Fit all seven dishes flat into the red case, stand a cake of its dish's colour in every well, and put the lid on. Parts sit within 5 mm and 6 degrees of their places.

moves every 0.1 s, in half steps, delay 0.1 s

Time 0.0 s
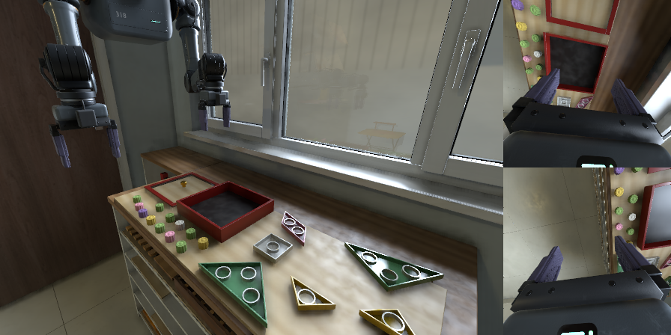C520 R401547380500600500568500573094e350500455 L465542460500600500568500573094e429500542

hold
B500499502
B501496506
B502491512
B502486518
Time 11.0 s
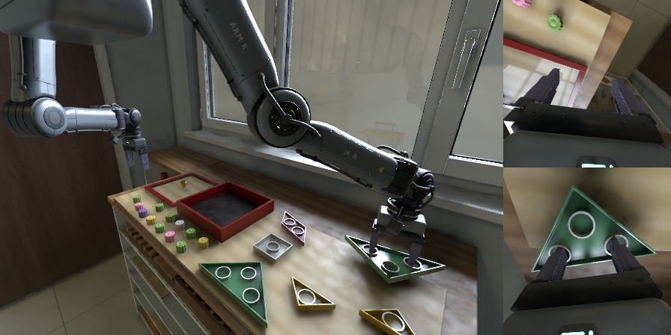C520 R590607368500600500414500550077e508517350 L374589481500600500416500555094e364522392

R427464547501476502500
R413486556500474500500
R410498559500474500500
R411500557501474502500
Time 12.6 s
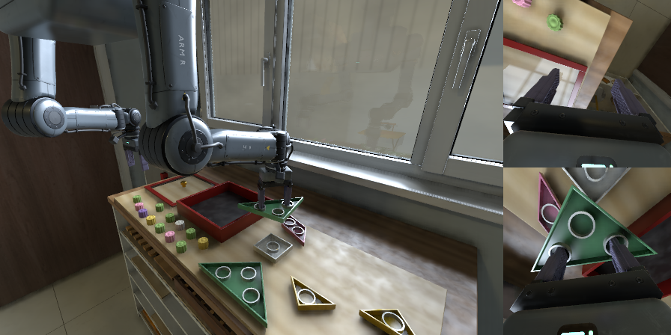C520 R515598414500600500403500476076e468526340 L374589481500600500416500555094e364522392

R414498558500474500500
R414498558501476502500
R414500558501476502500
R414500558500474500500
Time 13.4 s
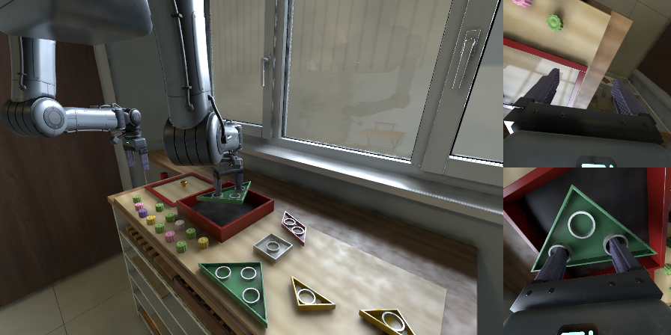C520 R475598440500600500420500440076e473526352 L374589481500600500416500555094e364522392

R429504546500480500500
R450510533500486500500
R469514521501490502500
R488510508
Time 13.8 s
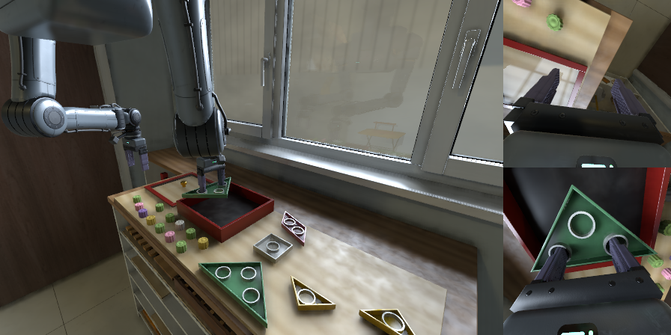C520 R459600449501600500430500428076e473525363 L374589481500600500416500555094e364522392

hold
hold
hold
R500504500
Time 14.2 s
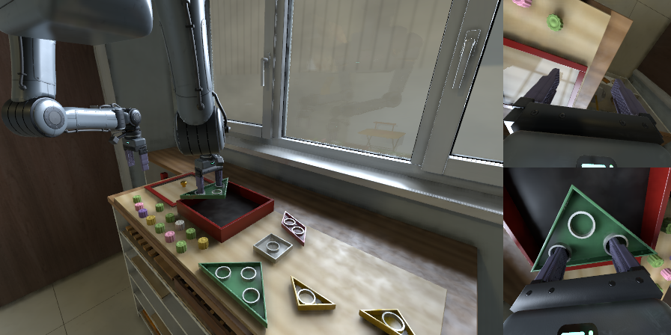C520 R458601450499600500432500427076e472525364 L374589481500600500416500555094e364522392

R501512502
R499526504
R497538503
R499536503
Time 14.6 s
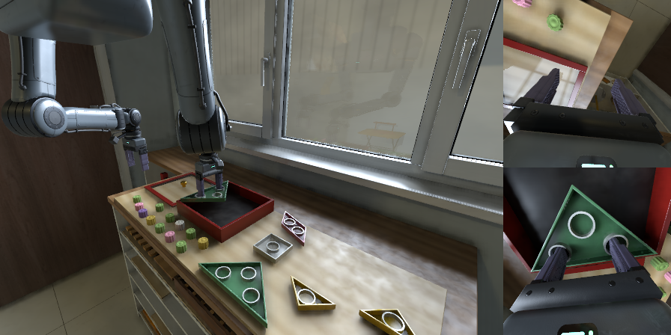C520 R458606451500600500432500427076e473525366 L374589481500600500416500555094e364522392

R500528500
R500524500
R500518500501498497510e497500503
R500508500e496502499
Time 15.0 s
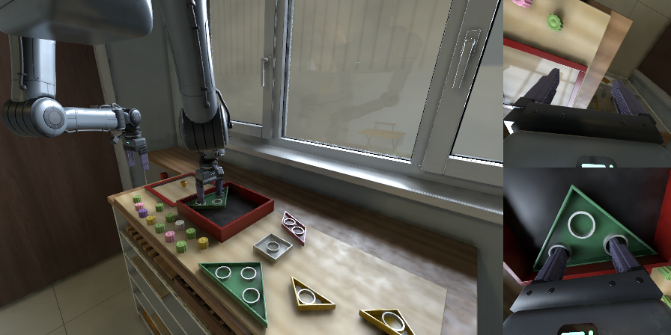C520 R458612451500600500432500427076e474524369 L374589481500600500416500555094e364522392

R500502500500500500500e498500501
hold
R500500500
hold
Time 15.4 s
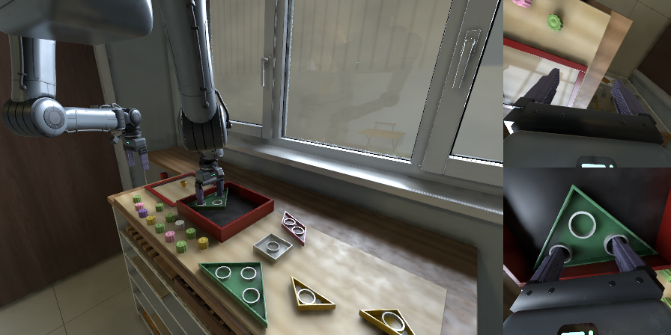C520 R458613451500600500432500426086e473524369 L374589481500600500416500555094e364522392

hold
hold
R500482500
R503462497500500500460
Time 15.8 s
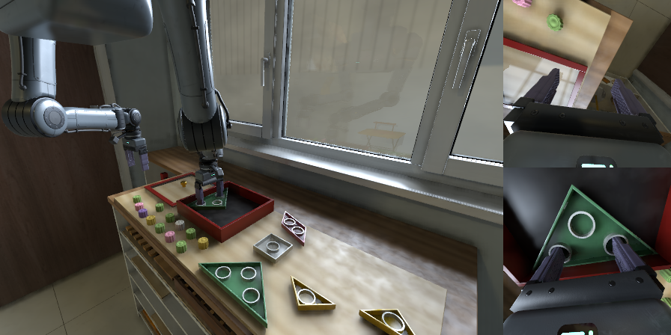C520 R457612451500600500432500426086e473524369 L374589481500600500416500555094e364522392

R513446481500498500460
R522440459498494501460
R538456435498488501500
R551482418500484500500
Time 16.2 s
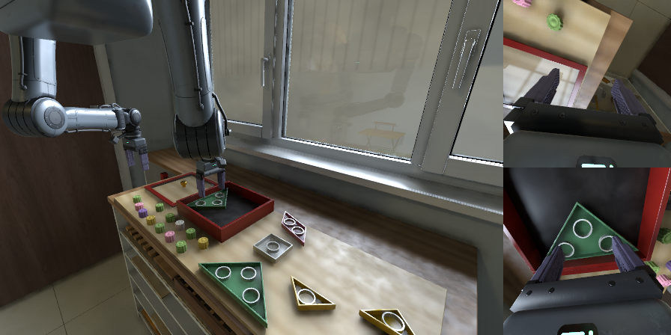C520 R461600445500600500435500424078e473526360 L374589481500600500416500555094e364522392

R557496410500484500460
R556500408500482500467
R555500410500482500500
R557500410497482499500
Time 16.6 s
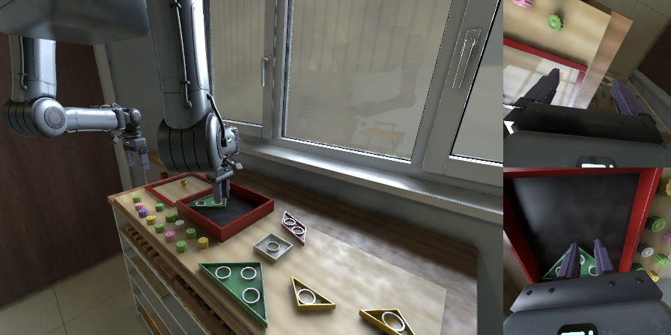C520 R474599425500600501446501416024e474526341 L374589481500600500416500555094e364523392

R557502410497482499500
R555502410500484500500
R554500409500484500500
R555500410500484500500
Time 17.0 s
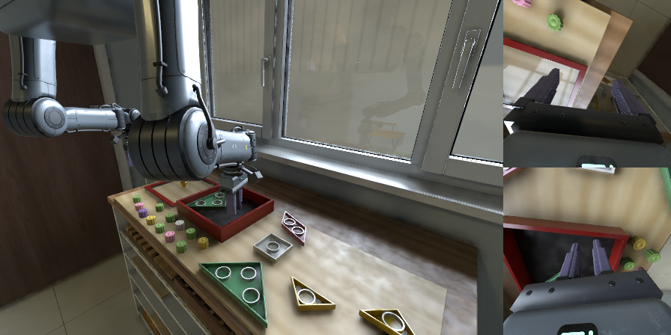C520 R486599405500600501457501410024e473522324 L374589481500600500416500555094e364522392

R555500412500482500500
R555500410498482501500
R555502410498484501500e501476453
R555502410500484500500e513472449
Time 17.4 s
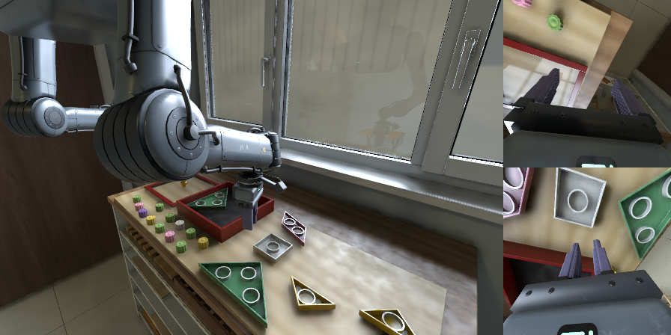C520 R499599385500600500470500405024e472517311 L374589481500600500416500555094e364522392

R555500410500482500500e524468446
R557500410499482498500e531462448
R555500410500484500500e531458448
R555500410500484500500e532456451
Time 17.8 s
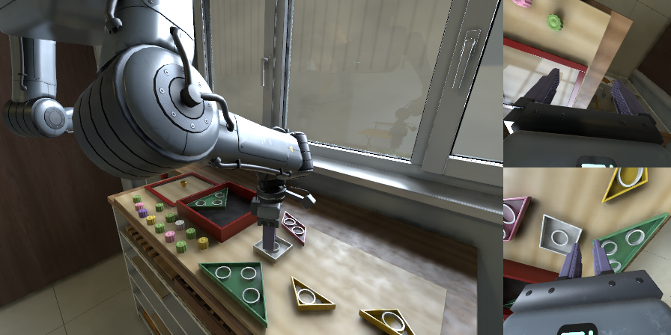C520 R512599365500600500483500401024e477510299 L374589481500600500416500555094e364523392

R555500410500482500500e531454454
R555504412500482500500e527456462
R551514418499484498500
R545524431499486498500
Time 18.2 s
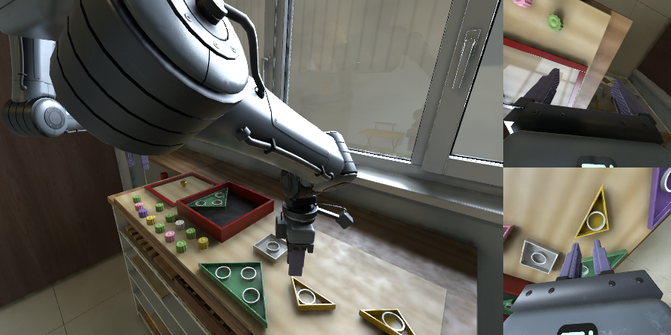C520 R525600346500600500496500400024e483500289 L374589481500600500416500555094e364523392

R527530455498490501500
R512530479500494500500
R503520495
hold
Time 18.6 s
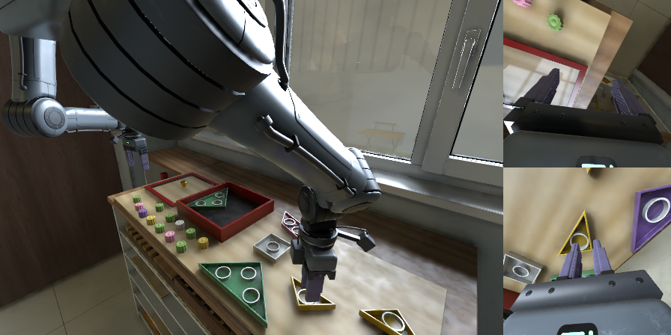C520 R530606337500600500503500400024e487496287 L374589481500600500416500555094e364523392

hold
hold
R501514502498498501500
R501528502
R501530502
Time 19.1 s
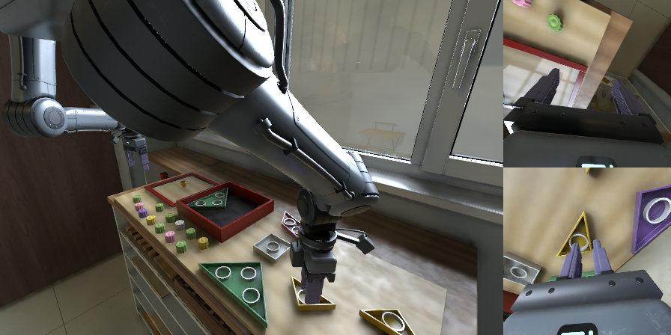C520 R530608337500600500504500400024e488497288 L374589481500600500416500555094e364523392

R500526500
R500522500
R500518500e494510508
R500510500
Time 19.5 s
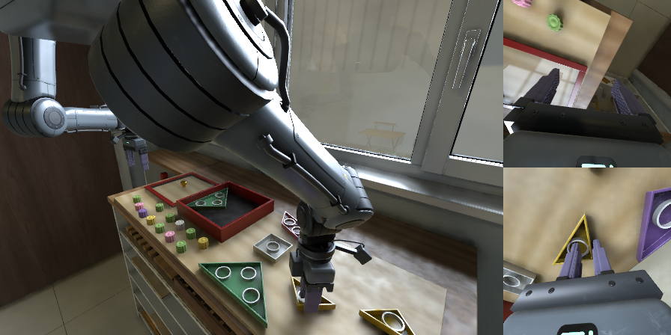C520 R530614337500600500504500400024e489500291 L374589481500600500416500555094e364523392

hold
hold
R500500500500500500487
R500500500
